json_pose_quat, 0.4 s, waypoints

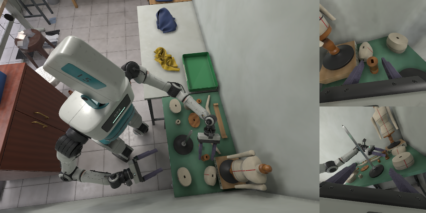R 416 -72 949, 54 82 -18, 56 -52 -65, 128. L 667 108 861, 36 -69 -63, -89 -47 0, 68. Base. Camera 487 -127 1950, -22 33 -92, 85 52 -2
{"right": {"position": [0.416, -0.072, 0.949], "rotation": [0.482, -0.763, -0.099, -0.419], "gripper": 0.128}, "left": {"position": [0.667, 0.108, 0.861], "rotation": [0.223, 0.773, -0.467, 0.368], "gripper": 0.068}, "base": [0.000, 0.000, 0.000]}

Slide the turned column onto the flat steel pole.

{"left": {"position": [0.667, 0.108, 0.860], "rotation": [0.223, 0.773, -0.466, 0.368], "gripper": 0.028}}
